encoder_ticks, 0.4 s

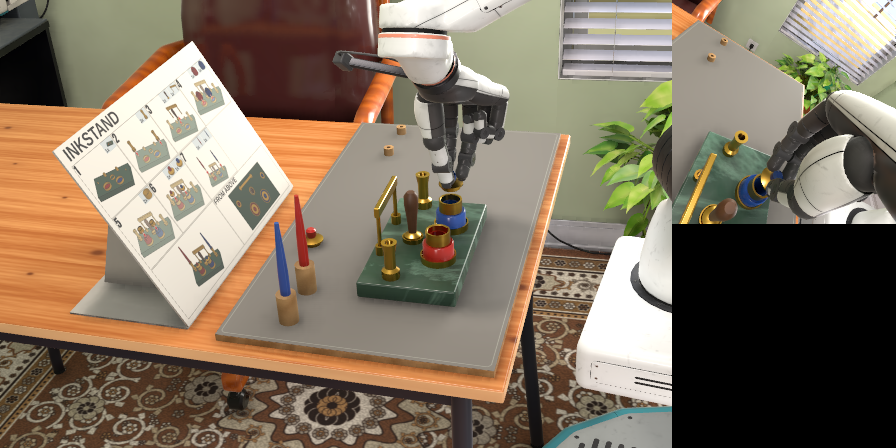R joints -24 -9 124 -65 105 95, 407 17 876, -1 -2 -100, -9 -100 2, 5, tips 21 52 177, 34 80 178, 8 77 178, -14 60 82, -30 59 74. Torso joints 322. Camera -6 1199 1513, 40 -77 -50, -91 -41 -8
1769,1947,3459,1306,3241,3125,5,21,52,177,34,80,178,8,77,178,-14,60,82,-30,59,74,322

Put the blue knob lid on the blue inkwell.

1773,1953,3467,1326,3214,3140,0,22,58,175,33,76,177,8,76,177,-15,60,82,-30,59,75,322
